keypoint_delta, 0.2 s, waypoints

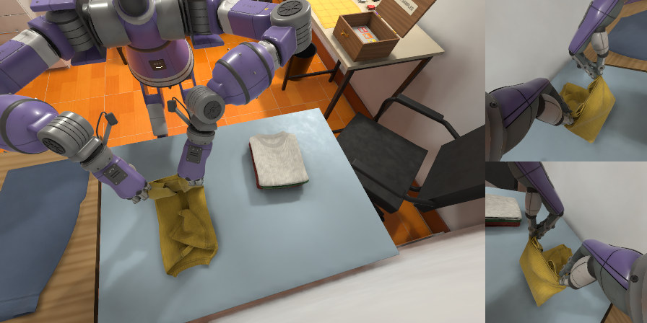R -245 581 232, 0 99 14, 75 9 -66, 0, tips 15 40 125, 22 53 127, 4 50 126, -13 47 122. L -122 580 272, -8 99 10, 22 -8 97, 0, tips 15 -38 126, 21 -52 126, 3 -49 127, -13 -47 121. Base. Camera 758, 3 88 48, 100 -4 0

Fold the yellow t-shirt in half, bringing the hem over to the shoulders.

R500499500501501500501501500t501514495i499491497m501496498r500500500 L500500499501500502501500502t501482494i499511496m501505497r500500500 B536501500
